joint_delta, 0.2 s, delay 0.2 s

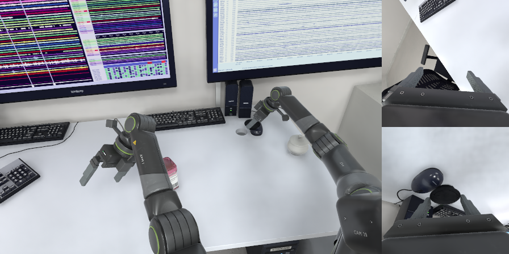R joints 39 64 53 65 -80 152, 608 -661 830, 52 4 -85, -8 100 0, 74. L joints 93 -9 29 -28 -107 7, 732 62 991, 37 56 -74, 0 -80 -60, 110. Torso joints 521. Camera 181 278 1546, 53 -61 -59, -78 -63 -5

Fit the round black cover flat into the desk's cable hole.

R632425317390531419490 L499499503499498499500
